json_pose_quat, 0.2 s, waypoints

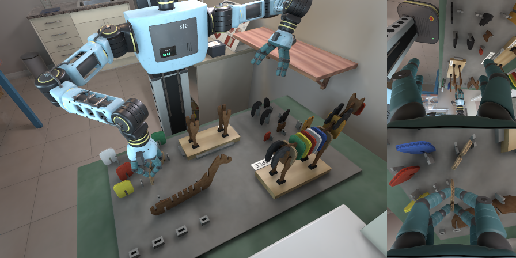R 502 -261 899, 0 0 -100, 32 95 0, 0, tips 19 -5 130, 19 10 130, -19 8 130, -19 -7 130. L 341 303 1036, 6 -42 -91, 99 14 0, 112, tips 19 66 131, 19 -66 131, -19 -66 131, -19 66 131. Base. Camera 922 -252 1419, -69 25 -68, 40 91 -7
{"right": {"position": [0.502, -0.261, 0.899], "rotation": [0.001, 0.162, 0.987, -0.001], "gripper": 0.000, "thumb": [0.019, -0.005, 0.130], "index": [0.019, 0.010, 0.130], "middle": [-0.019, 0.008, 0.130], "ring": [-0.019, -0.007, 0.130]}, "left": {"position": [0.341, 0.303, 1.036], "rotation": [0.163, 0.640, 0.738, -0.141], "gripper": 0.112, "thumb": [0.019, 0.066, 0.131], "index": [0.019, -0.066, 0.131], "middle": [-0.019, -0.066, 0.131], "ring": [-0.019, 0.066, 0.131]}, "base": [0.000, 0.000, 0.000]}

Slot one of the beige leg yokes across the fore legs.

{"right": {"position": [0.500, -0.250, 0.952], "rotation": [0.000, 0.158, 0.987, -0.001], "thumb": [0.019, 0.023, 0.109], "index": [0.019, -0.033, 0.094], "middle": [-0.019, -0.034, 0.093], "ring": [-0.019, 0.034, 0.095]}, "left": {"position": [0.341, 0.304, 1.036]}}
